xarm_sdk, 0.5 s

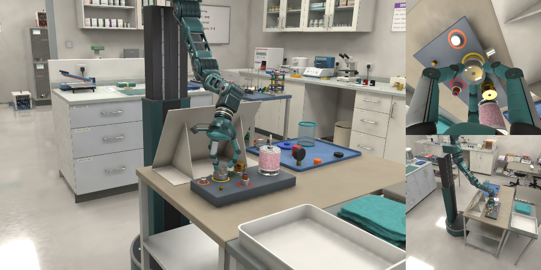R 604 -199 95, 0 1 -100, -45 90 1, 43, tips 0 -29 152, 25 15 152, -27 15 153. Base. Camera 1515 -916 508, -79 56 -26, 57 82 1
arm.set_servo_cartesian([603.9, -198.6, 94.5, 179.5, 0.0, -153.6])
arm.set_gripper_position(245)
arm.move_thumb(0.0, -28.6, 152.4)
arm.move_index(25.4, 14.7, 152.3)
arm.move_middle(-26.7, 15.4, 152.6)
base.move(0.0, 0.0, 0.0)

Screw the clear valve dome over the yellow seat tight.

arm.set_servo_cartesian([604.0, -198.8, 95.4, 180.2, -0.1, -166.6])
arm.set_gripper_position(159)
arm.move_thumb(0.0, -20.2, 149.4)
arm.move_index(15.4, 8.7, 148.4)
arm.move_middle(-15.7, 9.4, 148.5)
base.move(-0.1, 0.0, 0.0)
